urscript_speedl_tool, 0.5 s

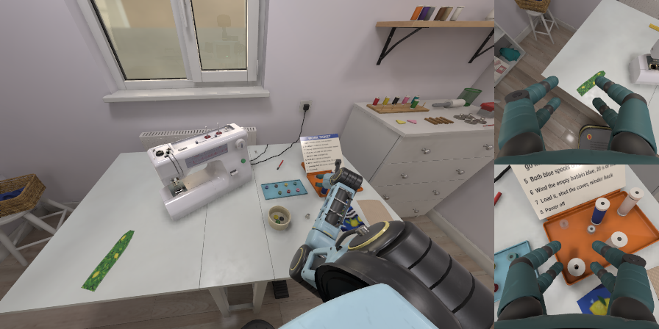R 372 562 531, 17 75 64, 97 0 -25, 43, tips 19 -29 131, 19 30 131, -19 29 131, -19 -29 131. L -478 294 98, -41 77 50, 77 0 63, 51, tips 19 34 131, 19 -33 131, -19 -33 131, -19 33 131. Base. Head -34 40. Camera 1374, 0 65 76, 100 0 0

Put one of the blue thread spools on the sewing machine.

speedl(in_tool([0.000, 0.000, 0.000, 0.00, 0.00, 0.00]), a=5) # right
rq_move(211) # right
set_thumb([0.000, 0.021, -0.001]) # right
set_index([0.000, -0.023, -0.002]) # right
set_middle([0.000, -0.026, -0.002]) # right
set_ring([0.000, 0.024, -0.002]) # right
speedl(in_tool([0.000, 0.000, 0.000, 0.00, 0.00, 0.00]), a=5) # left
rq_move(139) # left
set_thumb([0.000, 0.000, 0.000]) # left
set_index([0.000, 0.000, 0.000]) # left
set_middle([0.000, 0.000, 0.000]) # left
set_ring([0.000, 0.000, 0.000]) # left
set_base([0.000, 0.000, 0.000])
set_head([0.00, 0.00])
